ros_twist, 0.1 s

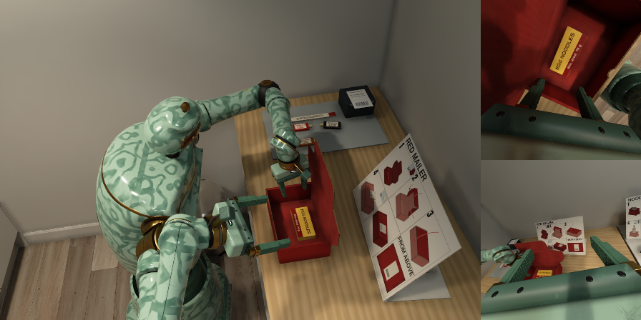R 398 -282 445, 88 37 -29, 36 -93 -8, 110. L 472 78 126, 12 -3 -99, -93 -34 -10, 61. Base. Camera 399 -860 1225, -7 70 -71, 100 1 -8

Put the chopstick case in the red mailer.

right_twist: {linear: {x: 0.000, y: 0.000, z: 0.000}, angular: {x: 0.00, y: 0.00, z: 0.00}}
right_gripper: {position: 0.110}
left_twist: {linear: {x: -0.007, y: 0.226, z: -0.003}, angular: {x: -0.16, y: -0.09, z: 0.63}}
left_gripper: {position: 0.058}
cmd_vel: {linear: {x: 0.000, y: 0.000}, angular: {z: 0.00}}
